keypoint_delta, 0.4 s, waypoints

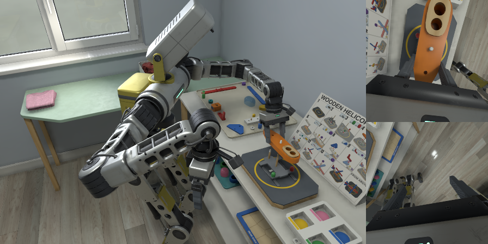R 34 578 524, 0 100 0, -34 0 -94, 110. L 357 737 929, 10 95 -29, -95 0 -33, 58. Base. Camera 917, -2 57 82, 100 4 0

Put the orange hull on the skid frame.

R500500500 L499549501510499504491499497 B500500500
